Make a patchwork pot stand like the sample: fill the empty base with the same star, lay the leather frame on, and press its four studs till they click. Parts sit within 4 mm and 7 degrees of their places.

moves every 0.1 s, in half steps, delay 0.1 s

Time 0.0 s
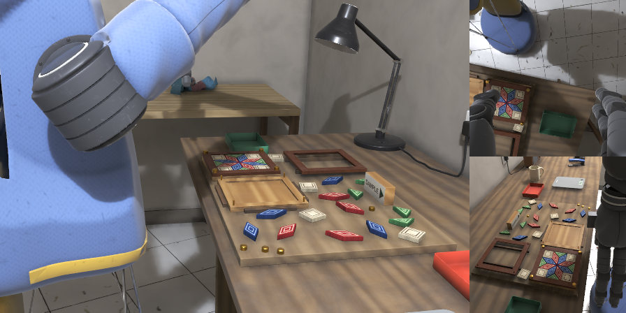C517 R463560630499600501467499594152t500408677i515590678m485590678e526468541

R499498499
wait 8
R503498494t500501500i500499500m500499500
R524500479t500509500i500491500m500491500e514476469
R548504460t500512500i500488500m500488500e519446438
R566504444t500511499i500489499m500489499e523430414
R576506434t500508499i500490499m500490499e519424401
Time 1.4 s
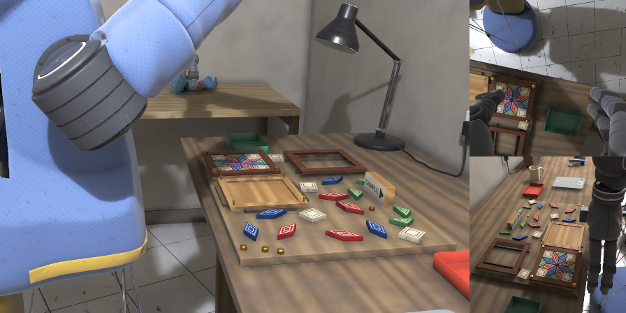C517 R471561624500600500466500594138t500419677i515579679m485579679e528463534

R581506431t500506500i500489500m500489500e525442404
R580506433t500506500i500488500m500488500e543474416
R570508443t500506500i500488500m500488500e550498432
R560506453t500507500i500488500m500488500e543504447
R541504467t500508500i500488500m500488500e528504463
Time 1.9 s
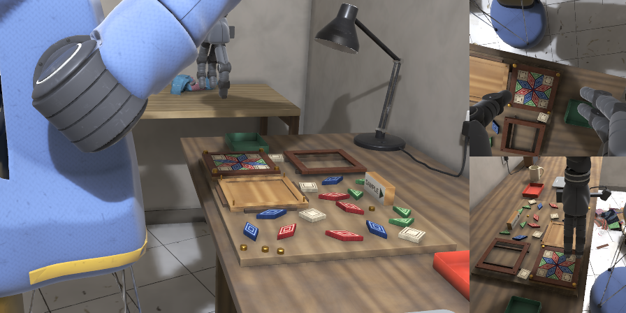C517 R491564607499600501466499594109t500430677i515562678m485562678e537451511

R522500480t500509500i500488500m500488500
R510500490t500509500i500488497m500488497
Rt500509500i500488491m500488491
Rt500510500i500487484m500487484
Rt500510500i500488486m500488486
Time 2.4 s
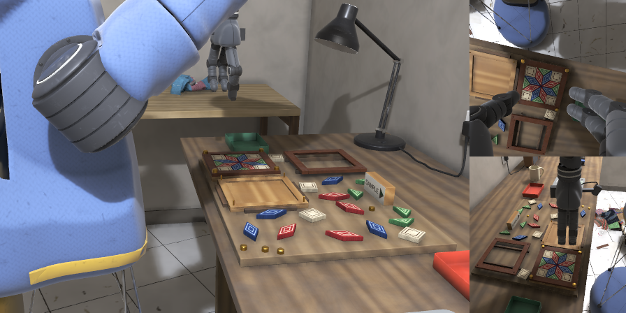C517 R497564603499600501466499594076t500443677i515541672m485541672e541451505

Rt500511494i500489491m500489491
Rt500512488i500497497m500497497
R496498501t500512484i500496499m500496499
Rt500512488
Rt500509493
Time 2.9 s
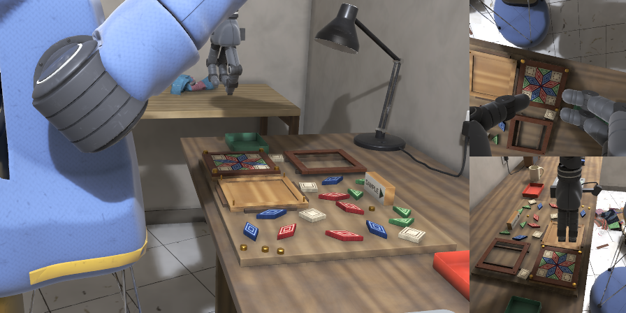C517 R496564603499600501467499594044t500463663i515530660m485530660e541451505

R497498500t500504500i500499500m500499500
Rt500498504i500496499m500496499
Rt500494502i500499500m500499500
R497498500t500504498
Rt500505497
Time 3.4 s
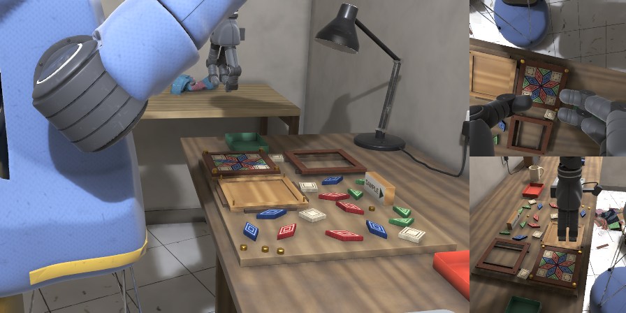C517 R496564603499600501467499594039t500465661i515526660m485526660e541451505

hold
hold
Re506498503
R497500500
Re506496506
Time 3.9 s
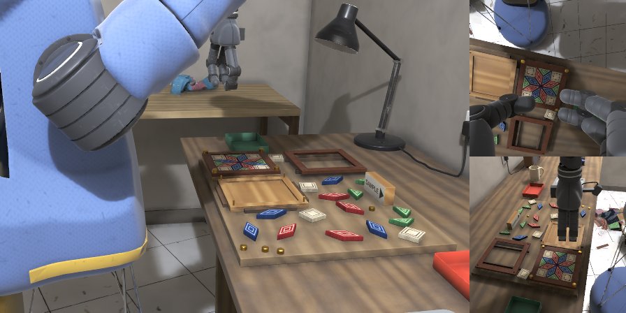C517 R496564603499600501467499594034t500470659i515527660m485527660e541451505

Re507494507
Re509492506
Re509494506
Re509494506
Re510492507
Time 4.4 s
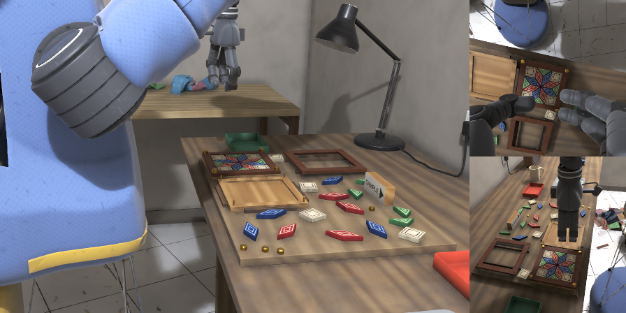C517 R496564603499600501467499594034t500470659i515527660m485527660e542449507

Re510490507
Re511490508
Re511490508
Re510488510
Re511488511
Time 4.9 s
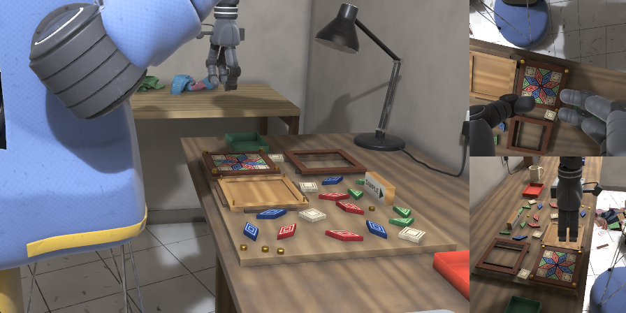C517 R496565603499600501466499594034t500470659i515527660m485527660e544445509

Re511488511
Re511486511
Re511486511
Re513486513
R497500500e511486514
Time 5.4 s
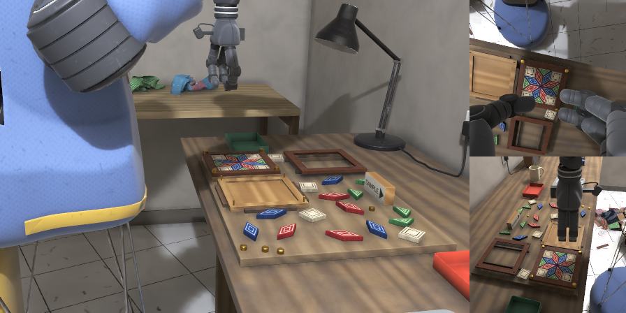C517 R496564603499600501467499594034t500471659i515527660m485527660e546441512

Re511484514
Re511484514
Re513484513
Re511486514
Re510486513
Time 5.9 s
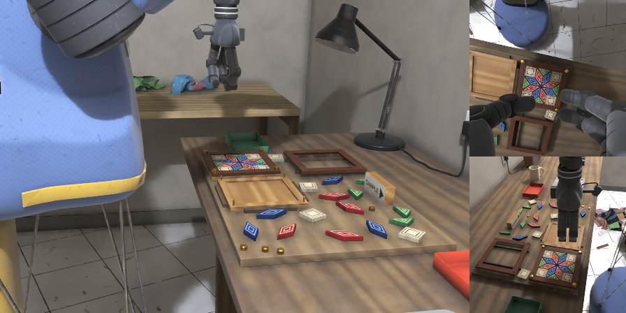C517 R496565603499600500467499594034t500471659i515527660m485527660e549436517

Re510486513
Re510486513
Re510486513
R500498500e510488513
Re509486511
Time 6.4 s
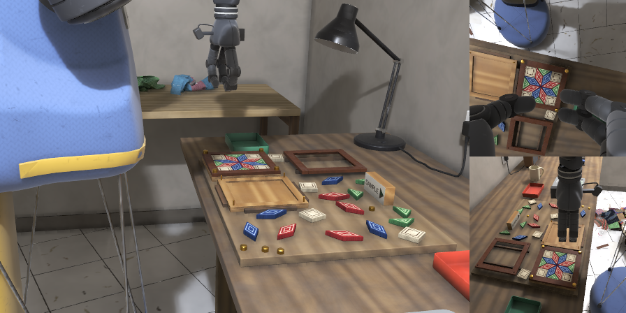C517 R496565603499600500467499594034t500471659i515527660m485527660e551432521

Re509486511
Re507488513
Re507488513
Re509488511
Re507488510
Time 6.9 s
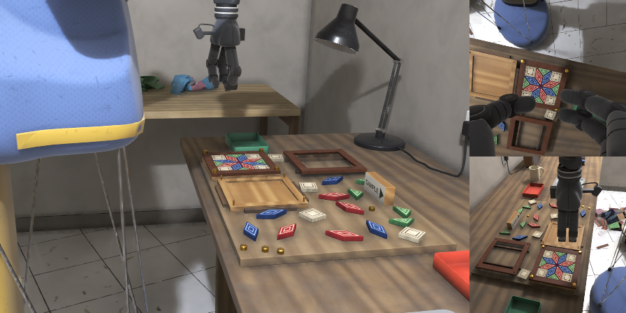C517 R496565604499600500467499594034t500471659i515527660m485527660e552428525

Re507488510
Re507488510
Re506488511
Re506488511
Re506488511
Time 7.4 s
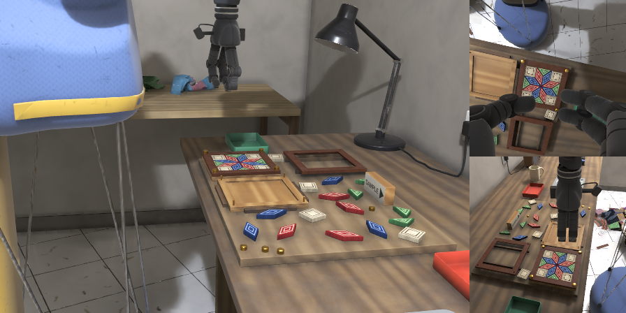C517 R496565604499600500467499594034t500471659i515527660m485527660e553424528

Re506488511
R499496499e504488510
Re506490508
Re504490510
Re503488508
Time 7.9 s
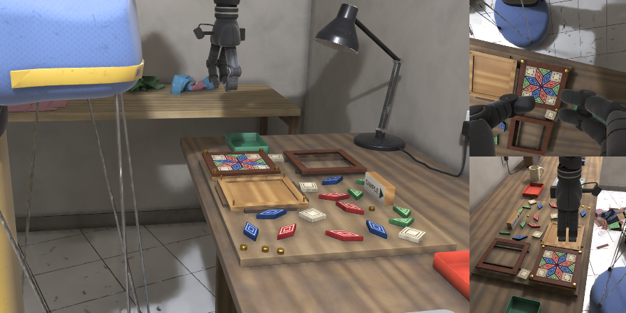C517 R496564603499600500467499594034t500471659i515527660m485527660e554420532

Re503492508
Re503492506
Re503492506
Re504494504
Re504494504
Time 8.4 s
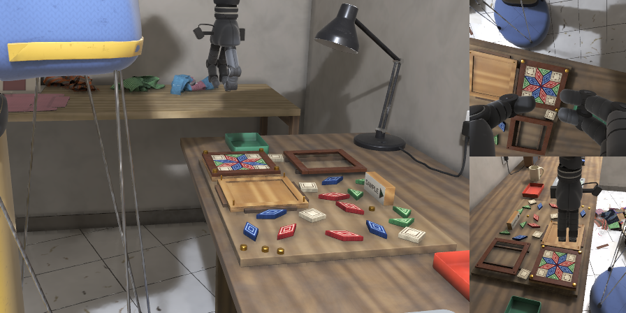C517 R496565603499600500467499594034t500471659i515527660m485527660e554417535

R497496500
Re503496503
hold
Re501494501
Re501498501
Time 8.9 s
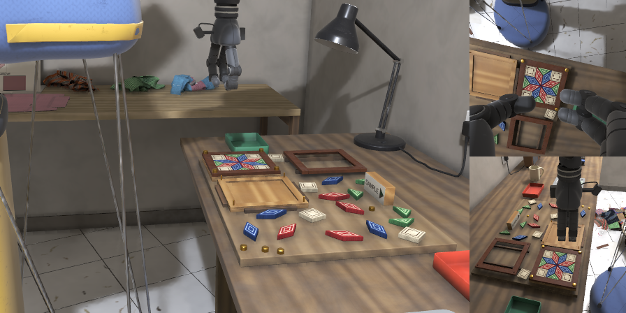C517 R496565603499600500467499594034t500471659i515527660m485527660e554415536

Re503496500
Re503498500
hold
R499496499
Re503500497
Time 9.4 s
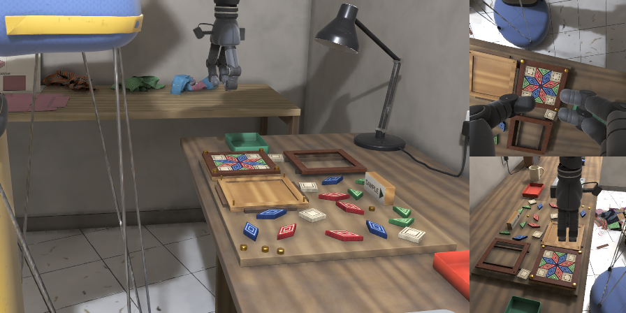C517 R496564604499600501467499594034t500471659i515527660m485527660e554415537

hold
hold
hold
R503498497500494500500e510510493
R521504481500470500500t500501499i500499500m500499500e532528470
R544512464500444500500t500503498i500498499m500498499e538516456
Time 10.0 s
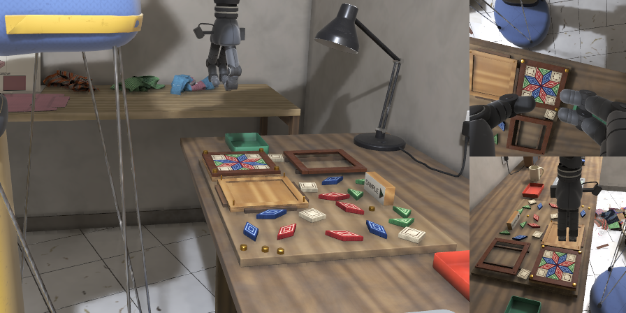C517 R497564603500600501465499594034t500471659i515527660m485527660e555415536

R559520451500428500500t500501500i500499500m500499500e531490455
R565522446500418500500i500500501m500500501e524476459
R566524444500414500500i500501501m500501501e522474460
R565528446500416500500e520476463
R566528447500416500500e517478466
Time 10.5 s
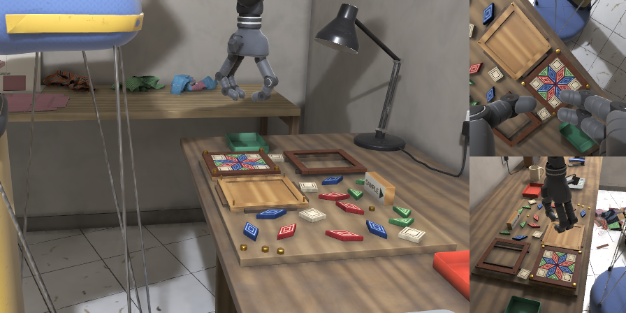C517 R512570591499600500414499551032t500472658i515526660m485526660e562413525

R567530446500414500500e514480469
R567530446500414500500e511486474
R566532447500416500500e510490479
R567534446500416500500e508490480
R566536447500416500500e508494483
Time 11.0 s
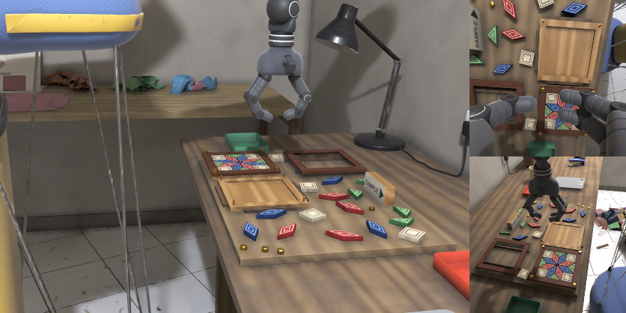C517 R531580576500600500404500473032t500472659i515526660m485526660e566407518

R560534453500422500500e507500487
R556534454500426500500e510510487
R556538454500426500500e528530463
R558542456500428500500e543552442
R556548454500428500500e548566432
